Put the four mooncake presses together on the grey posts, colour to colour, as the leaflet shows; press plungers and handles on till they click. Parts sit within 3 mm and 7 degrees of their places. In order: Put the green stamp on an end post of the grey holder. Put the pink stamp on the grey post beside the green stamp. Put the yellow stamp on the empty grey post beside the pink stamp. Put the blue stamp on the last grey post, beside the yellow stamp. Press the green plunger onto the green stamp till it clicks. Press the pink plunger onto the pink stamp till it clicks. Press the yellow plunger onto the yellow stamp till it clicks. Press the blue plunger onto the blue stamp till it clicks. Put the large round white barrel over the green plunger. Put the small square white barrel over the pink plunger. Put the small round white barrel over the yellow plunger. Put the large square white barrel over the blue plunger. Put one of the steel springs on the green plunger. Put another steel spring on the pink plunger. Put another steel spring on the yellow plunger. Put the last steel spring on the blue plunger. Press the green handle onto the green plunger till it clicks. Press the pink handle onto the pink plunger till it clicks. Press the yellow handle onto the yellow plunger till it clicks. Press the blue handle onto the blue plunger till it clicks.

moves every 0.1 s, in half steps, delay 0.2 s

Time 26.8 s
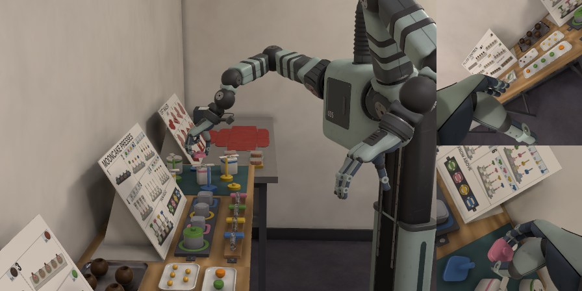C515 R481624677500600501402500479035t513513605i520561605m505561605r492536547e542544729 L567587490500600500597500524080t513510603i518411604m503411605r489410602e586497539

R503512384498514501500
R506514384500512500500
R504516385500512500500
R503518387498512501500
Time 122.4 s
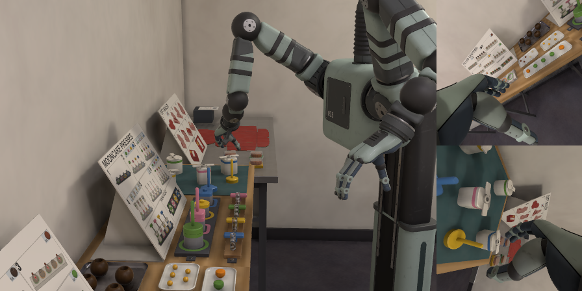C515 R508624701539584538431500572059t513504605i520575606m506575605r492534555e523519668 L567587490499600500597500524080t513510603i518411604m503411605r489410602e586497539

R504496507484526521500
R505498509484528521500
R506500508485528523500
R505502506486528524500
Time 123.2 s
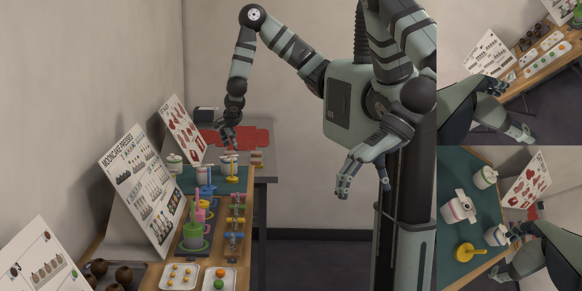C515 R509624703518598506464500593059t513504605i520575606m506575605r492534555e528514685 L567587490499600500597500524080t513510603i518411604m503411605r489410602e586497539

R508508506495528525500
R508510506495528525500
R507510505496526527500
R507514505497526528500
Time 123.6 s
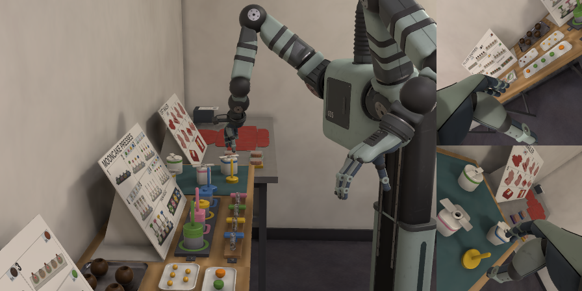C515 R509626703500600499484501599059t513504605i520575606m506575605r492534555e528515688 L567587490499600500597500524080t513510603i518411604m503411605r489410602e586497539

R505516503497524525500
R507516502499522521500
R504516502501518517500
R504514502500512513500
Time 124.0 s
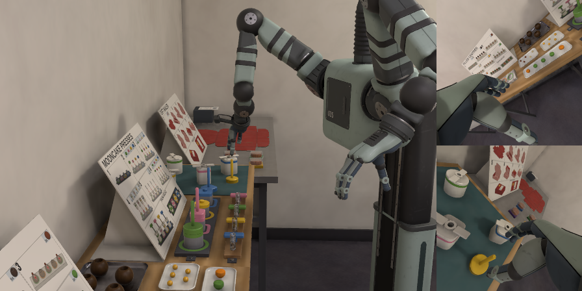C515 R509629704482598499502501600059t513504605i520575606m506575605r492534555e525519687 L567587490499600500597500524080t513510603i518411604m503411605r489410602e586497539

R503510500499508508500
hold
R501500502501502502500
hold
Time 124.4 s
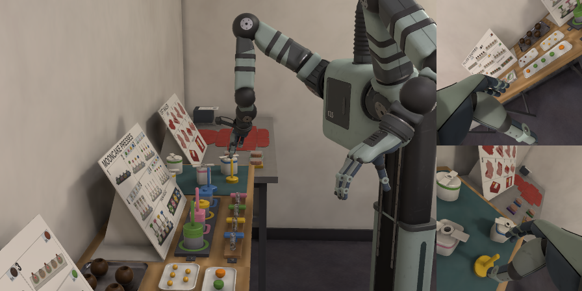C515 R510631704475597501508501600059t513504605i520575606m506575605r492534555e523522686 L567587490500600500597500524080t513510603i518411604m503411605r489410602e586497539

hold
R503514500
R503530500
R503546500
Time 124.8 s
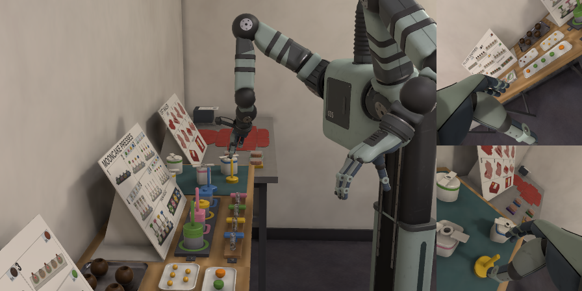C515 R510633704475597502509501600059t513504605i520575606m506575605r492534555e522523685 L567587490499600500597501524080t513510603i518411604m503411605r489410602e586497539

R503556500
R503560500e469564494
R503560500
R501556502
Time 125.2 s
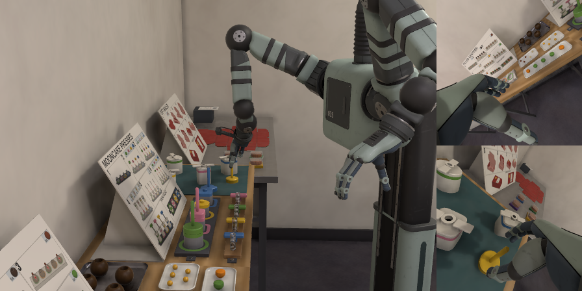C515 R510643704475597502509501600059t513504605i520575606m506575605r492534555e516534683 L567587490500600500597500524080t513510603i518411604m503411605r489410602e586497539

R503550503
R503538500
R503526500
hold
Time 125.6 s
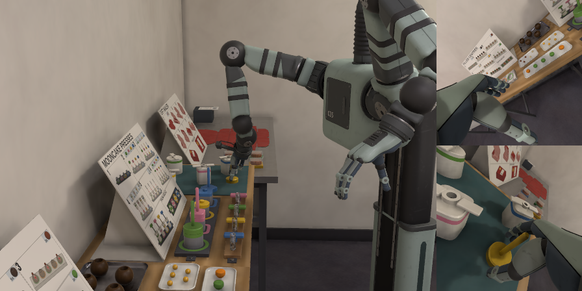C515 R510654704475597502509500600059t513504605i520575606m506575605r492534555e512545681 L567587490499600500597500524080t513510603i518411604m503411605r489410602e586497539

R503506500500500500500
hold
Rt500503500i500498500m499497501
Rt500505500i500496500m499495501
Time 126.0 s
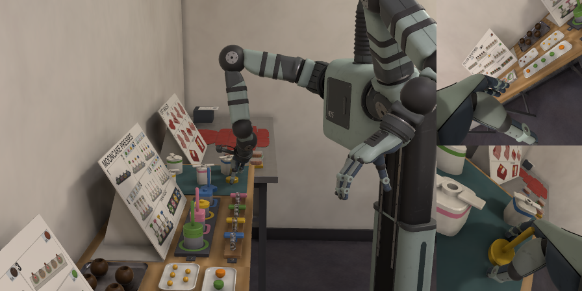C515 R510655704475597503509499600058t513504605i520575606m506575605r492534555e511546680 L567588490499600500597501524080t513510603i518411604m503411605r489410602e586497539

hold
Rt500504500i500496500m499495501
Rt500504500i500496500m499495500
R500504497t500504500i500496500m499495500
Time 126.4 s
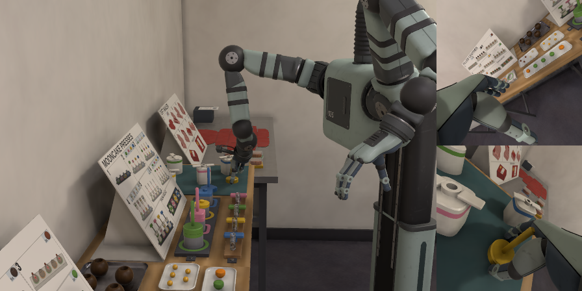C515 R510655704475597503509499600051t513508605i520571606m506573605r492534555e511546680 L567587490499600500597500524080t513510603i518411604m503411605r489410602e586497539

Rt500504500i500496500
Rt500504500i500495500
Rt500504500i500495500
Rt500499500i500500499
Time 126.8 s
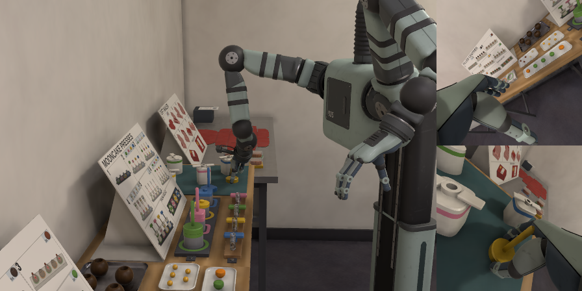C515 R510655705475597503509499600044t513512605i520566606m506573605r492534555e512546680 L567587490499600500597500524080t513510603i518411604m503411605r489410602e586497539

Rt500501499i500498499m499499500
Rt500508499i500495499m499496500r500500499
Rt501517497i499491499m499492499r500500497
Rt502520496i499489499m499488499
R502494496i499488498r500500498
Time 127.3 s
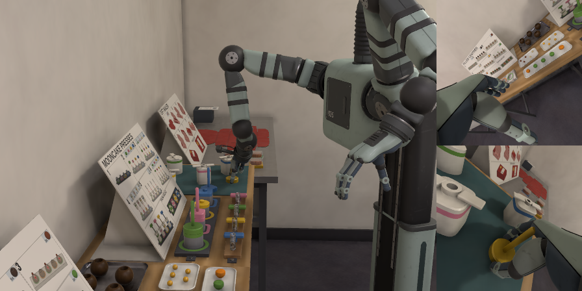C515 R510655704475597503509499600042t512515604i520566605m506573605r492534554e511546680 L567587490499600500597500524080t513510603i518411604m503411605r489410602e586497539

R498478491497496500500t503517496i498484497r500500498
R495460481498490501500t502518496r500500498
R492448465498484501500t501512498i498487498m500497500r500500498
R485446447500476500500i499488498r500500498
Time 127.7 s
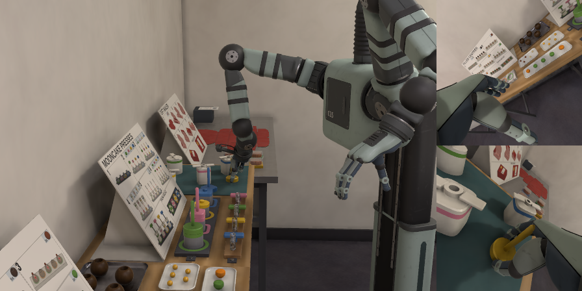C515 R509652703475597502507500600038t513516604i520566605m505567605r492534552e512542680 L567587490500600500597500524080t513510603i518411604m503411605r489410602e586497539

R480452434500468500500t502513498r500500498
R476460424500464500500r500500498
R475464419500462500500
R477468421500462500500
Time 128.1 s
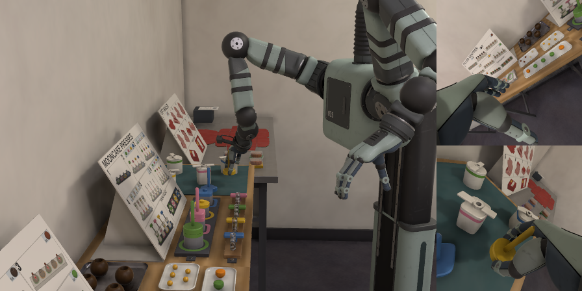C515 R506642691475597496488500599039t512515604i520565605m505567605r492534549e515532671 L567587490499600500597501524080t513510603i518411604m503411605r489410602e586497539

R477472421500462500500t502514497r500501499
R475472422500462500500
R477474421500462500500e515478475
R475478422498462501500
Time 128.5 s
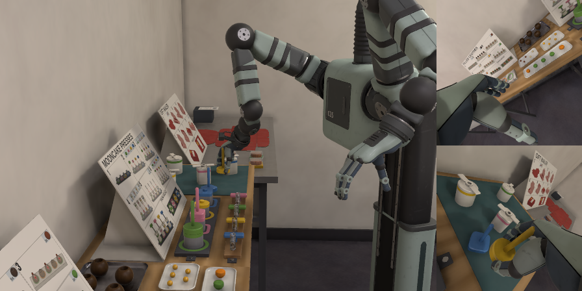C515 R500635674477597491461500592039t512515604i521565605m505567605r492535548e519526662 L567587490500600500597500524080t513510603i518411604m503411605r489410602e586497539

R474480421498460501500r500501499
R475484422500460500500
R477490421500462500500
R474496421498462501500
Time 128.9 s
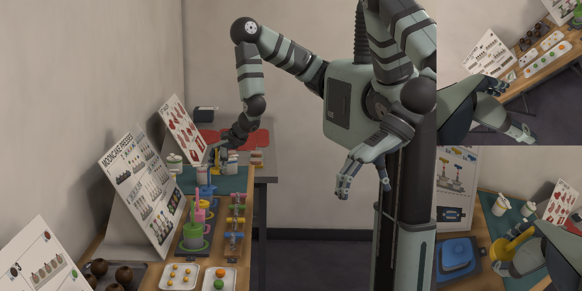C515 R495631656480597485437500578039t512515604i521565605m505567605r492536547e522523657 L567587490499600500597500524080t513510603i518411604m503411605r489410602e586497539

R474504421497462500500
R475510425500462500500
R476512427500464500500
R480518434500468500500m501498499
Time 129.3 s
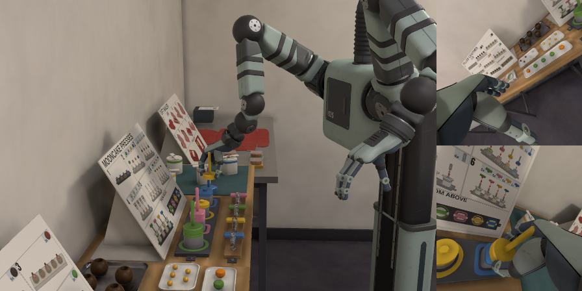C515 R490631639486597480418500558039t512515604i521565605m505567605r492536547e522523653 L567588490499600500597500524080t513510603i518411604m503411605r489410602e586497539

R484524446498474501500i498488498
R488524460498480501500
R491522474497486500500
R496516485499492498500
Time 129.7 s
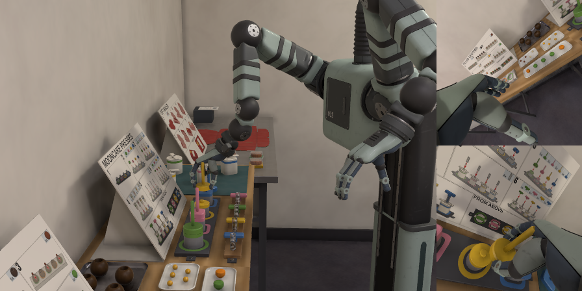C515 R486635626490597478408499539039t512515604i520565605m506567604r492536547e520528650 L567588490499600500597500524080t513510603i518411604m503411605r489410602e586497539

R500508497500496500500
hold
hold
hold
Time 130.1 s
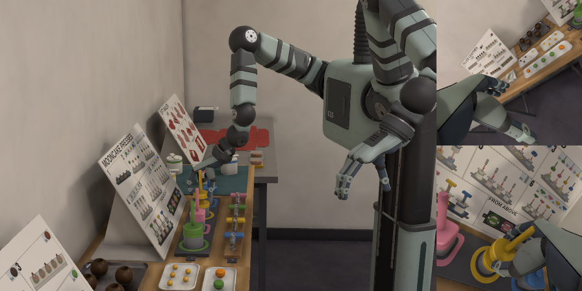C515 R485638623491597477406500534039t512515604i520565605m506567604r492536547e519530650 L567587490499600500597500524080t513510603i518411604m503411605r489410602e586497539

R503504500498500501500t503521495i498485497m500494499
R503510500t504524494i498484497m500493499
R503514500t504524494i498483497m500492499
R501514502
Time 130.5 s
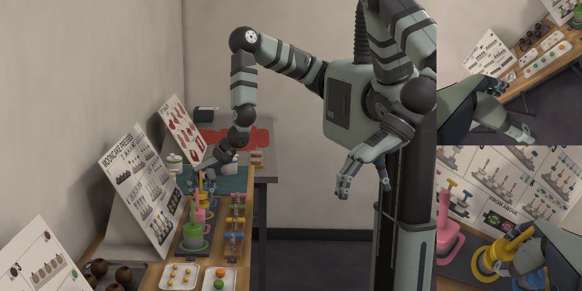C515 R485639623491597477406499534038t513515604i520565605m506567604r492536547e519531649 L567587490499600500597500524080t513510603i518411604m503411605r489410602e586497539

R501514502
R503514503
R503514503
R503514503
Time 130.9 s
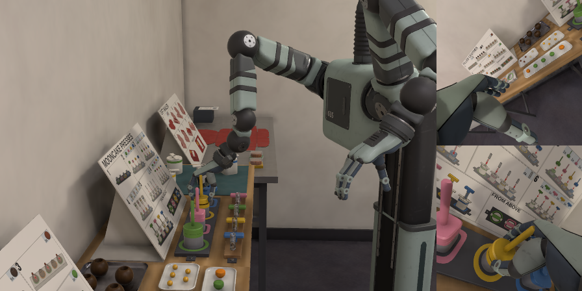C515 R485642623491597476406499534038t514515604i520565606m506566605r492536547e518534648 L567588490499600500597500524080t513510603i518411604m503411605r489410602e586497539

R503518503t502528492i498482496m500492498
R503522503499500498500t502531490i498480495m499490498
R503526503t502534488i498478494m499489497
R503524503
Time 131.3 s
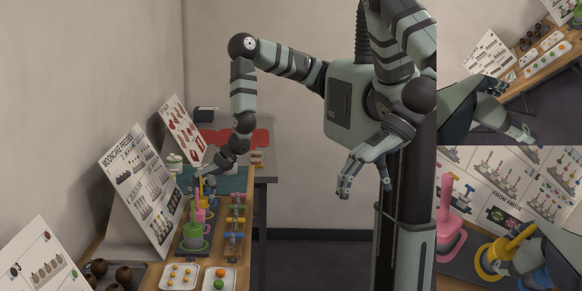C515 R485643622490596476406498534037t514515604i520564606m506566604r492536547e517535648 L568587490499600500597501524080t513510603i518411604m503411605r489410602e586497539

R504520505
R502514506i498480495
R504504507
R505494506
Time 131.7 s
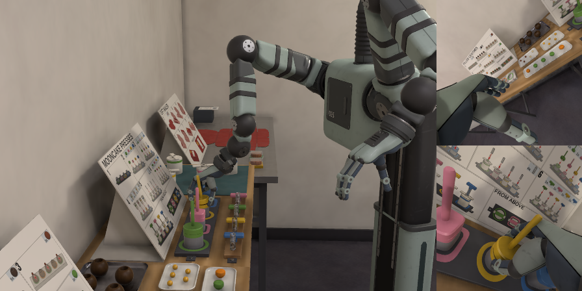C515 R485645622490596475406499534036t514516604i521563605m505566604r492536547e517537648 L567588490499600500597501524080t513510603i518411604m503411605r489410602e586497539

R504486505
R503482503
R501486504t502529489i497482495m500485497
R504492505t502524490i499492498m499484496
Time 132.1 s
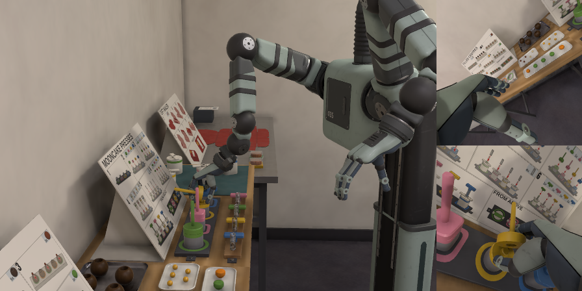C515 R485642622491597476406500534019t514527602i519551603m505566604r492536547e518534648 L567588490500600500597500524080t513510603i518411604m503411605r489410602e586497539

Rt501511496i499491498m499489498
R501498502t501510495i499488496
Rt501510496m500495499
Rt502509496i498489496m500497500
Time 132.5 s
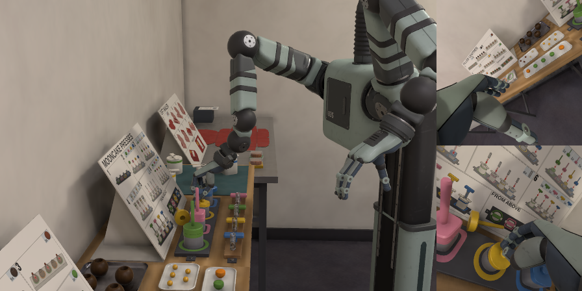C515 R485642623491597476406499534000t514543598i519547603m504548601r492536547e518533648 L567587490499600500597501524080t513510603i518411604m503411605r489410602e586497539

Rt499486507i500505502m501507505r500498505
Rt499489506i501502502m501504504r500498509
Rt499490505i501502501
R503488503500498500500t499489502i501503500m500502501
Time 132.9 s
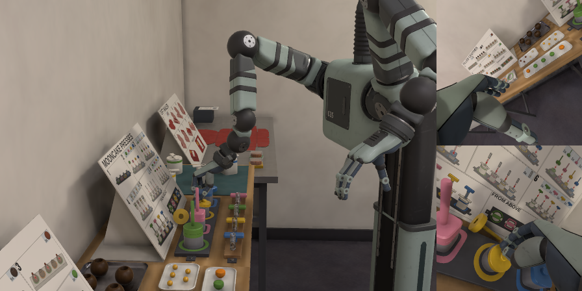C515 R485641623491597476406499534002t513535603i520549605m505551604r492534553e518533648 L567587490499600500597500524080t513510603i518411604m503411605r489410602e586497539

R501472502500496500500t500494501i500501500m500499501
R501460502500492500500t500494500i500504500m500502500
R501460502502484499500t500494500i500506500m500505500
R501468502503476500500t500491500i500509500m500509500
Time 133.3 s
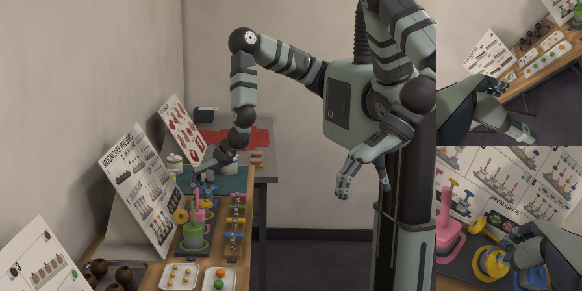C515 R485637622491597476405499531011t512527605i520551605m505551605r492534555e520529651 L567588490499600500597500524080t513510603i518411604m503411605r489410602e586497539

R500478503503470500500t500489500i500510500m500511500
R500486503504466499500t500489500i500511500m500511500
R498488504504464499500t500489500i500511500m500511500
R500490503504462499500t500488500i500511500m500511500
